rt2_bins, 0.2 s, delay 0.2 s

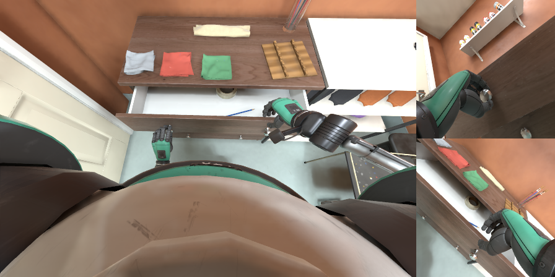R 345 -183 192, 13 5 -99, 95 29 14, 22, tips 15 28 124, 21 65 125, 4 65 125, -12 66 122, -27 68 109. L 321 212 44, 94 6 -33, -33 -2 -95, 22, tips 15 -29 123, 22 -67 125, 4 -66 125, -12 -61 121, -28 -63 110. Base. Head 6 66. Camera 96 6 642, 33 4 -94, 10 -100 -1

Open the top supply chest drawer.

0 128 128 128 128 128 128 195 128 128 128 128 128 128 128 128 128 128 128 128 128 128 128 117 128 128 128 128 128 235 128 128 128 128 128 128 128 128 128 128 128 128 128 128 128 128 128 128 128 128
